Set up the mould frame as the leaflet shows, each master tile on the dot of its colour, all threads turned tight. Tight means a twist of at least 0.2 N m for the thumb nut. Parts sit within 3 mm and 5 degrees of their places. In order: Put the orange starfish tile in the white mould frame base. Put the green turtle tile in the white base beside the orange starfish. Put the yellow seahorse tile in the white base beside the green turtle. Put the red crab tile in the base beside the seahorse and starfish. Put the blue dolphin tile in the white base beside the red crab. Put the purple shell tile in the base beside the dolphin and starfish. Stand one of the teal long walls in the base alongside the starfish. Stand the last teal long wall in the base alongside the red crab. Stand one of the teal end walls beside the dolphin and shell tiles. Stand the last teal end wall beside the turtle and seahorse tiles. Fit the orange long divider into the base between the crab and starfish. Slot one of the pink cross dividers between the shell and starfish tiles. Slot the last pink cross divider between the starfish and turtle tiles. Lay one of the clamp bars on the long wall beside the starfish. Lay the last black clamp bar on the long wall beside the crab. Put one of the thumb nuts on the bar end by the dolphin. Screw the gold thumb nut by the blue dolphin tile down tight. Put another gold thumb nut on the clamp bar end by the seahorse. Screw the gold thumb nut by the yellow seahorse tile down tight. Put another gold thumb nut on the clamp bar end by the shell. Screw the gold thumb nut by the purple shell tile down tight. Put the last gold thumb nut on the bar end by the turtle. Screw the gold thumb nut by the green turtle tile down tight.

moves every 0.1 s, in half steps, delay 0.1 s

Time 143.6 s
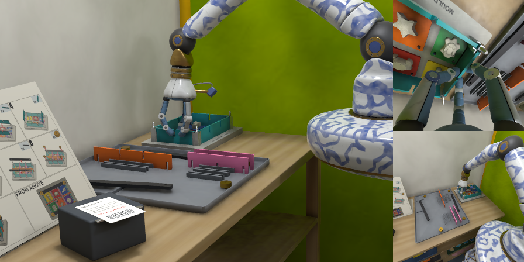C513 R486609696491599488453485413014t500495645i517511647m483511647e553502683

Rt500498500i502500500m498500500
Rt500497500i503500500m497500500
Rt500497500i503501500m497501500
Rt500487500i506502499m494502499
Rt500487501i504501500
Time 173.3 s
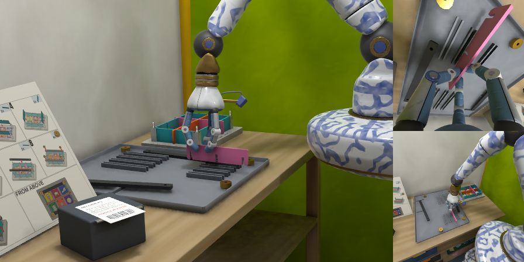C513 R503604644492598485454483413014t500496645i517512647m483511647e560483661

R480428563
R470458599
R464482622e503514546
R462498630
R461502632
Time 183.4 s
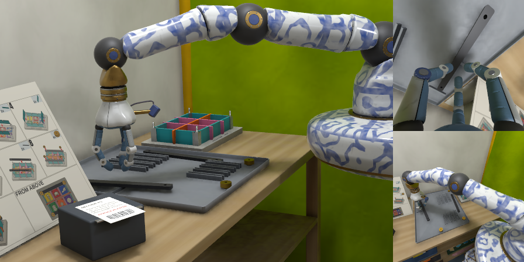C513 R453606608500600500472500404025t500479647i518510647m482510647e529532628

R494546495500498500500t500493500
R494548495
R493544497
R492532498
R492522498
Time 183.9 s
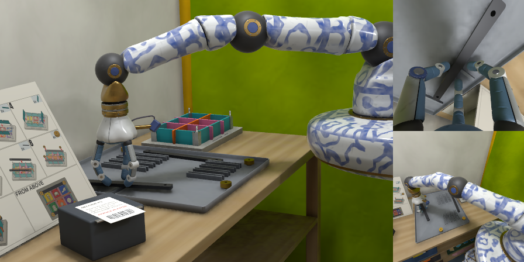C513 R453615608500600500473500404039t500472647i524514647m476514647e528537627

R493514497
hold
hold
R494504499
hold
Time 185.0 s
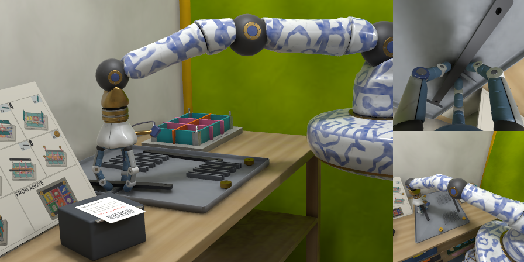C513 R453618608500600500473500404032t500475648i521512647m479512647e528538627

hold
Rt500505500
Rt500505500
hold
Rt500506499i500499499m501499499
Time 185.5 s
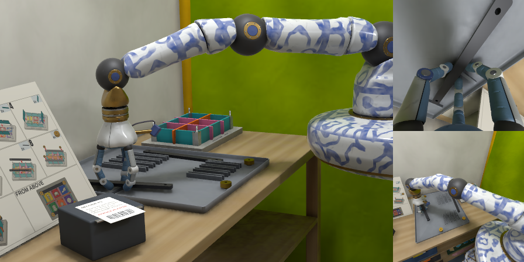C513 R453617608500600500473500404029t500478650i520512647m480512647e528538627

Rt500506499i500498499m501498499
Ri500497499m501497499
R492508494m501497499
R492492494i500497499
R493472497
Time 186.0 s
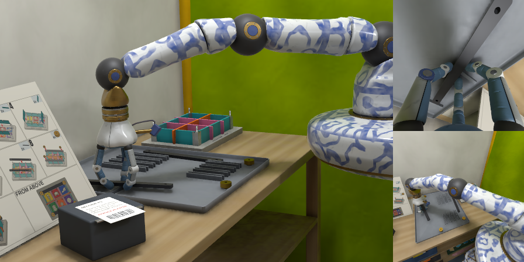C513 R453617608500600500473500404029t500479651i520511646m480511646e528538627

R497438503500502500500i499498500m501498500
R502416514500506500500
R514414537501516498500
R531430563501528498500
R545458589502544496500
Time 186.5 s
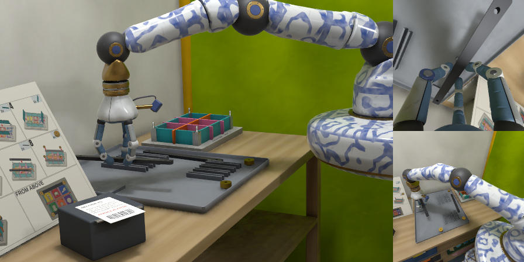C513 R455601611500600500468500405028t500479651i520511647m480512647e531524631

R553480604504556495500
R556498612504562495500
R558504613504566495500
R561504616503568495500
R559504615503566493500
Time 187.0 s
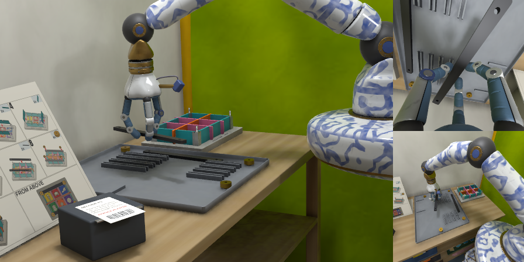C513 R469595638502600502427503432028t500479651i520511647m480512647e541501644

R557504614503566493500
R558504613503566495500
R561504616501566494500
R559504615501566494500
R558504617501568494500
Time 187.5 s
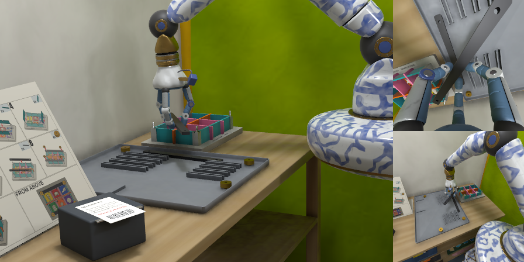C513 R486595669507600500401507486028t500479651i520511647m480512647e549492655

R559504615501566494500
R559504615501558494500
R558506613500548496500
R551510600499532497500
R543514584499518497500
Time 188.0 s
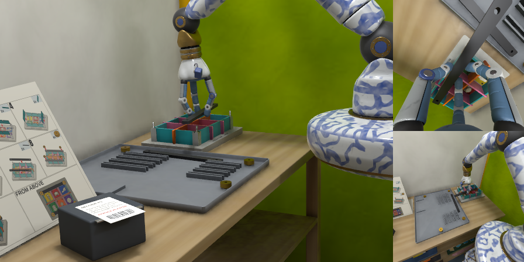C513 R502595699510599495409511540028t500479651i520511647m480512647e554490667

R528520555
R513524528
R502520510
R498514504
hold
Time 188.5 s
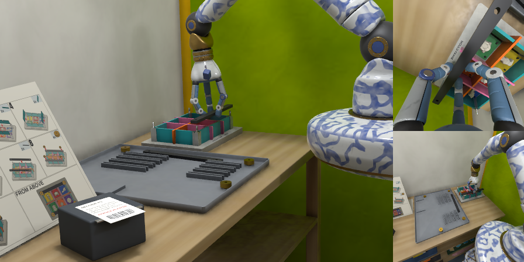C513 R509599712510599494412512547028t500479651i520511647m480512647e556493674

hold
hold
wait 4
R500502500
hold
hold
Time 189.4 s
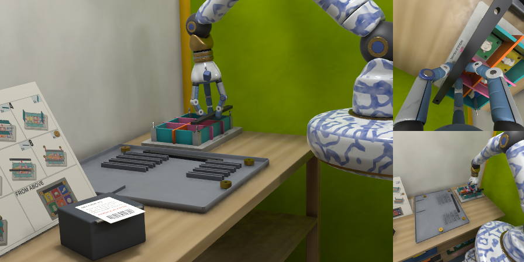C513 R509600712510599494412512547028t500479651i520511647m480512647e556493674

hold
R500508500500504500500
R504512502503506499500
R504514502
R499514502
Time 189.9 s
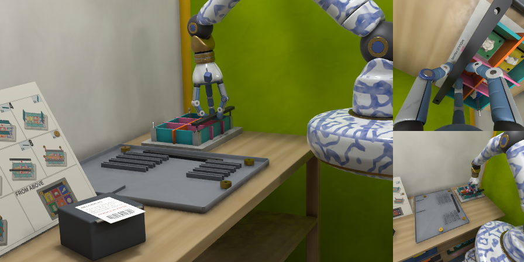C513 R511601712510599495414512549028t500479651i520511647m480512647e556493674

R497512501
hold
R496506498
hold
hold
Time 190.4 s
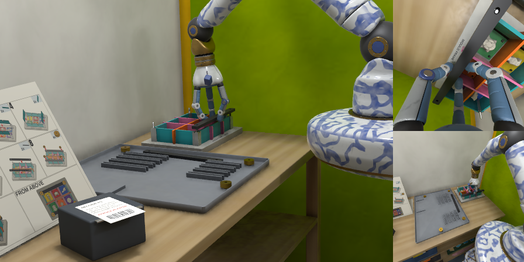C513 R511603713510599495414512549028t500479651i520512647m481512647e555494674

R498502499
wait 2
R496510498
R496518498
R496518500
R497512501
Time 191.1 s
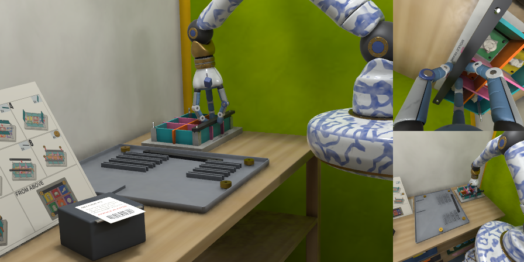C513 R510605712511599495414512549028t500479651i520512647m481512647e554495674

hold
hold
R496504498
hold
hold
hold
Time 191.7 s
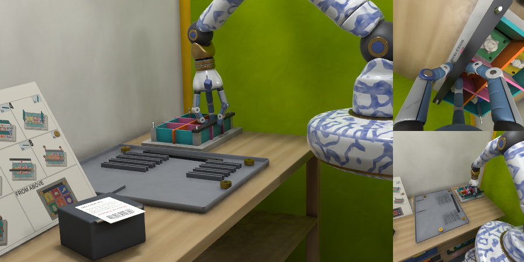C513 R510606713510599495414512549028t500479651i520512647m481512647e554495675

Rt500503499i499500500m500499500
Rt500499500i499500500m500499500
Ri501500500m499500500
Rt500498500i502500500m498501500
Rt500498500i503501500m497501500
Rt500497499i504502500m497502500
Rt500492498i507504500m493504500
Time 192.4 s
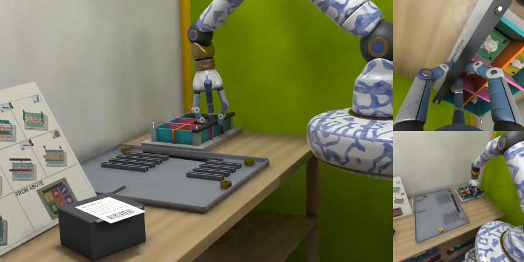C513 R510606713510599495414512549032t500477651i521512647m479513647e554495675

R498502499t500493497m493503500
R497490501t500496497i503502500m493503500
R497478501t500500498m494503500
R497460501t500502499i501500500m496502500
R498448499i499499500m501499500
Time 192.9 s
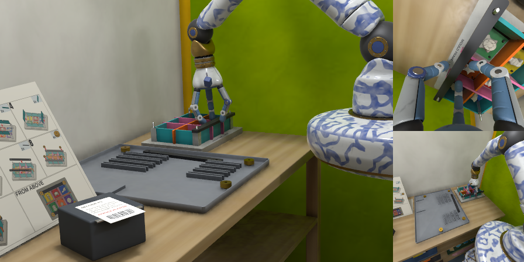C513 R510603713510599495414512549046t500470647i527516647m472517647e555494674

R498454499i498498500m503498500
R498468499m505497500
R496484498i498499500
hold
hold
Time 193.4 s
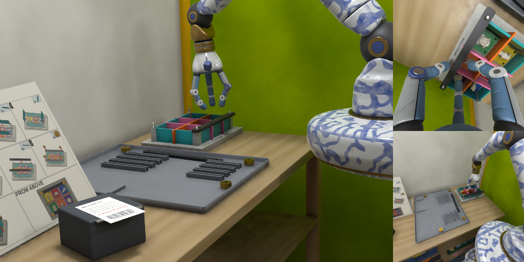C513 R510593713510599495414511549041t500472647i525514647m475515646e558490672

hold
Rt500498501i502501501m498501501
Rt500485504i513508504m487507504
Rt500468504i530517504m470517504
Rt500458501i540523500m460523500
Rt500464497i534519496m466520496
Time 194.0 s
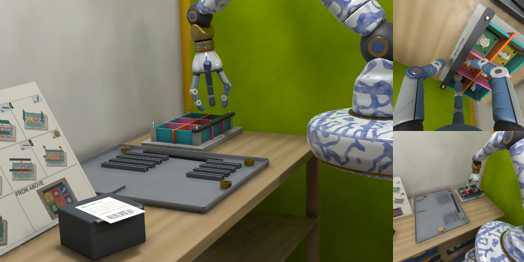C513 R510593713510599495414512549070t500456651i537522651m463521651e558490672

Rt500477495
Rt500488496
hold
hold
R489504486500504500500t500509501i497499500m503498500
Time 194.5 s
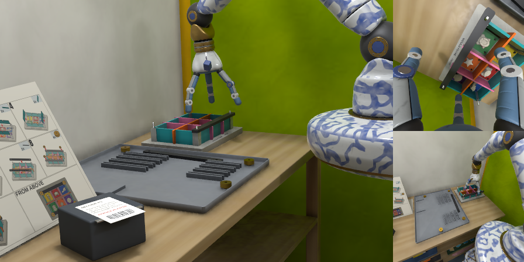C513 R510593713510599495414512549142t500418646i570540647m429541647e558490672

R480504467500512500500t500514501i492496500m508495500
R466502445502534501500t500512500i491495500m510494500
R458502428503560503500t500508499i492495499m509495499
R451504416505584504500t500505499i492495499m509495499
R449504410505600503500t500505500i491495500m509495500
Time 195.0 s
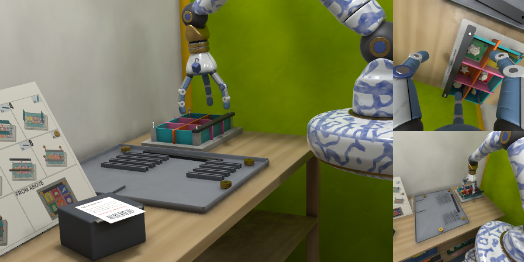C513 R505593703508600494427510568123t500432647i561535647m440535647e556489667

R450502409506606501500t500505500i490494500m510494500
R450504409508608502500t500506500i490494500m511494500
R452512414509602500500t500507500i490494500m510494500
R452522418507596499500t500508500i491495500m509495500
R460540433505576498500t500508500i496498500m504497500
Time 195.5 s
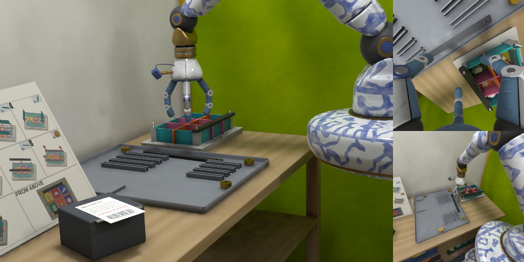C513 R492593680500600497511503599094t500441647i546527647m455526647e551488649

R471556447503554497500t500508500i496498500m503498500e473530454
R481554469503530499500t500508500e479524475
R489542486t500501500i494496499m506497499e490512493
R496528498t500501500i499499500m501500500
R498516499t500502500i498499500m502499500
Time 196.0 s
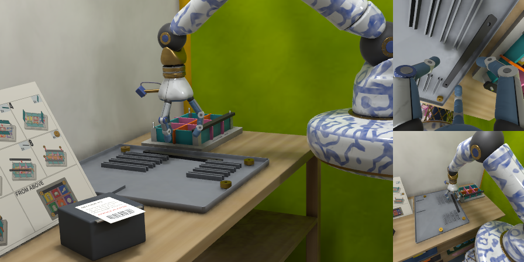C513 R486604668500600500551500586077t500452647i540523647m461523646e544496639

R498508499i502501500m498501500
hold
R496504500t500501500
hold
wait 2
R499516502
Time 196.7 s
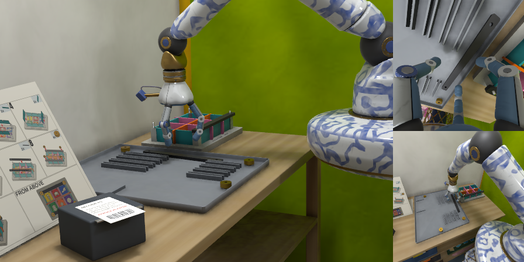C513 R486606668500600500550500586076t500454647i540523646m460523646e544497639

R500530504500502500500
R500540504
R500542504
R499536502
R497528501
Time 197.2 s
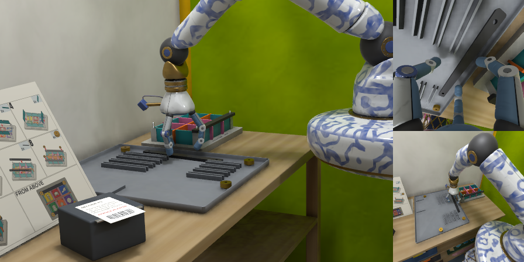C513 R486613670500600500551500586076t500454647i540523646m460523646e541500640

R496518498
R496514498
R493508492
R489504486
R487504481
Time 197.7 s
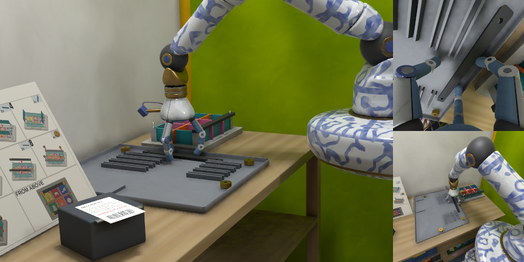C513 R486616669500600500551500586076t500454647i540523646m460523646e540502640

R487504481
hold
hold
R497500501m500500501
R497498501
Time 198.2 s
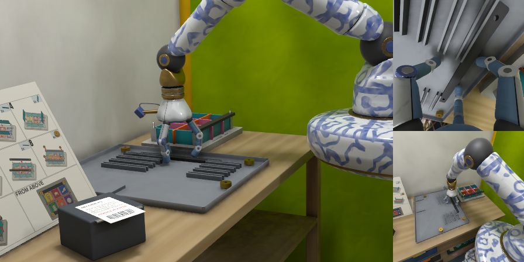C513 R484616666500600500551500586076t500454647i540523646m460523646e539503638

hold
R497502501
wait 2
R499496502500498500500t500503500i498499500m502498499
R502490505500494500500t500508493i493496493m507496492
R506492511500490500500t500511489i490494488m511494487
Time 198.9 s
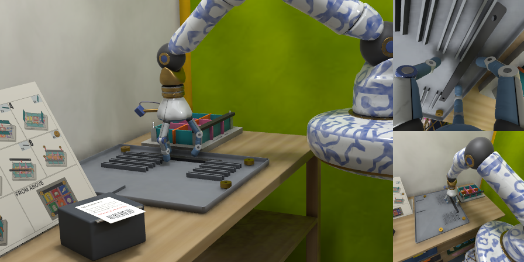C513 R484615666500600500551500586076t500454647i540523646m460523647e540502639

R508500512500492500500t500512488i489494488m510494488
R504504511500494500500t500511492i490494492m510494492
R501504507i496498497m503498497
Ri497499499m503498499
Rt500502500m501500500
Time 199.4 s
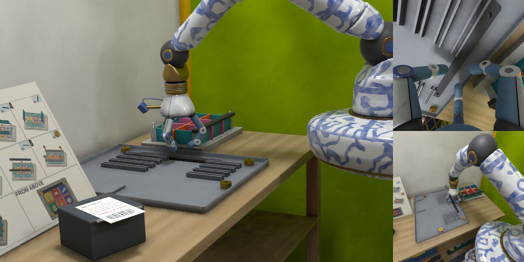C513 R486614669500600500545501589041t500472633i525514633m475514633e541500641

Rt500494504i495497498m505497498
Rt500493503i498498500m502499500
Rt500502498i499499500
Rt500506497
hold
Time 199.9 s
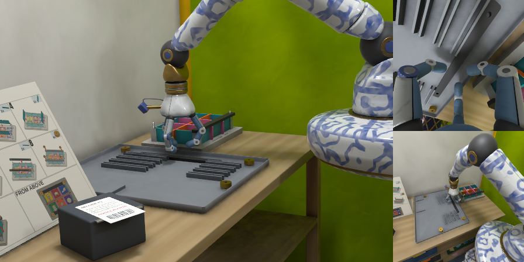C513 R486614669500600500546500589039t500468635i522513632m478513632e541500641

hold
R497518497t500498500i502501500m498501500
R496532494t500498500
R496538494
R495534496
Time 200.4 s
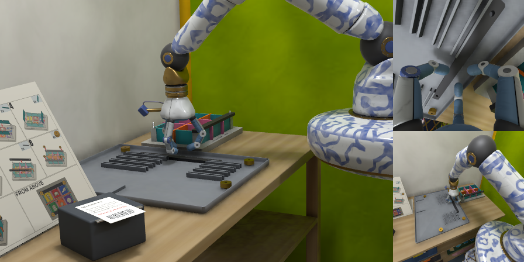C513 R486617669500600500546500589038t500472633i524513633m477514633e540502641

R496526498
R498518499
hold
hold
hold
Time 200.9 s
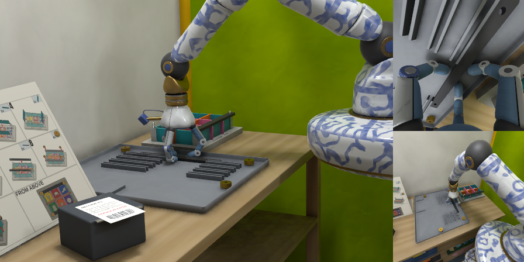C513 R486621668500600500546500589039t500472633i524513632m476514632e538504641

Rt500506500i496498501m504498501
hold
hold
Rt500503500i496498500m504498500
Rt500498500m504497500
Ri496498500m501499500
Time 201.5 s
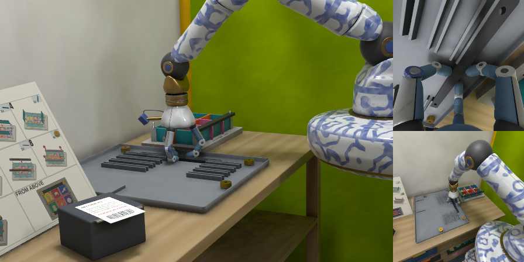C513 R486621668500600500546500589029t500478633i520512632m481512632e538504641

Rm499500500
Ri496498500
Ri497498501
Ri497497501
Ri497497501
Ri496497500
hold
Ri496497500
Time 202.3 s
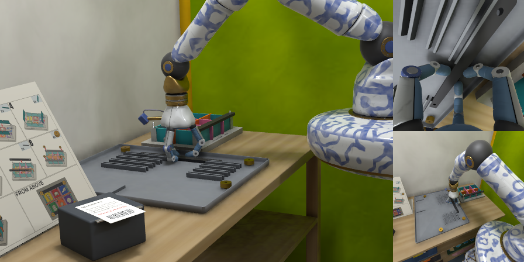C513 R486621669499600500546500589027t500475633i515510632m481511632e538504641

Ri497496500
Ri497496500
Ri497496500
Ri497496500
Ri497496500
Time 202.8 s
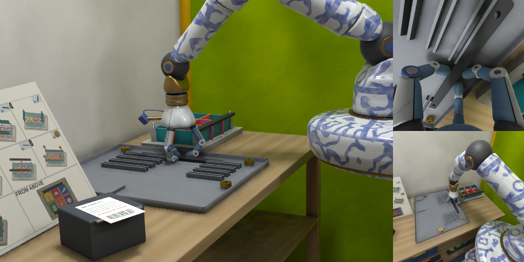C513 R486621669499600500546500589025t500475633i511509632m481511632e538504641

Ri497496500
Ri497495500
Ri497495500
Ri497495500
Ri497495500
Ri496495500
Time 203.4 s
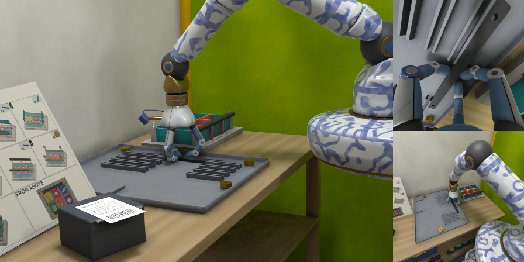C513 R486621669499600500546500589023t500475633i508508633m481511632e538504641

hold
Ri496495500
Rt500505498i498496497m502499499
Rt500507498i496495496m505497498
Rt500508497i495494495m506497497
hold
Ri496493496m502499499
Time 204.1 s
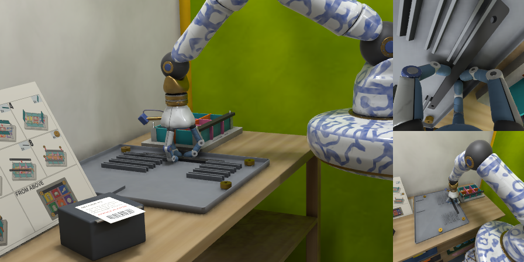C513 R486621669499600500546500589018t500476633i506508632m484509631e538504641

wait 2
R496506498
R496502498
R498498499
R498492499
R498488499
R496484498
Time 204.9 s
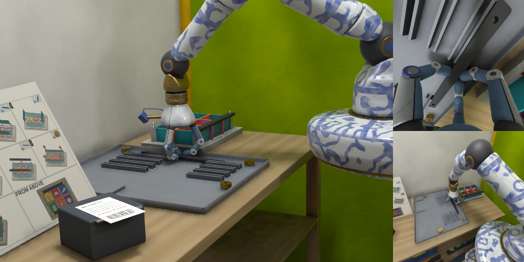C513 R486620668500600500545500589017t500477633i505508633m486509630e539504641

R497462503501496498500
R497428507501490498500
R495408524500472500500
R490408550498446499500
R484430583498422499500
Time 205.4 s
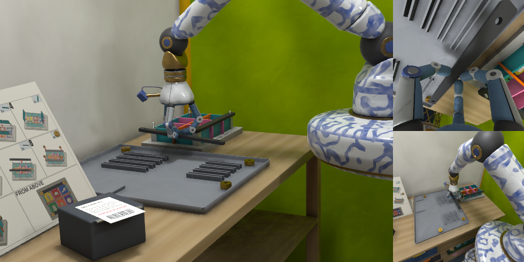C513 R486604672500600500532500595017t500477633i505508633m486509630e544496641

R481460608500408500500
R482482626499402502500
R481498632499400502500
R480504634499400502500
R479506631499400502500
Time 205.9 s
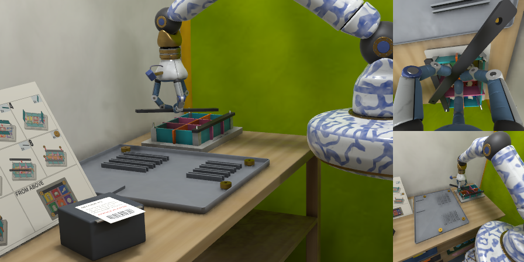C513 R482595702500600499451501587017t500477633i505508633m486509630e545499662

R483510624499416502500
R485520610501442503500
R487526580502468501500
R489530543502486501500
R492528518
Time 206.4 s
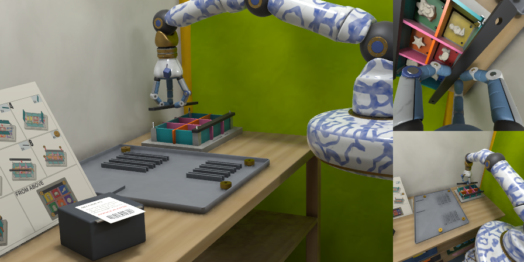C513 R479599728501600499412501548017t500477633i505508633m486509630e543519682

R495520506
R496512500
hold
hold
hold
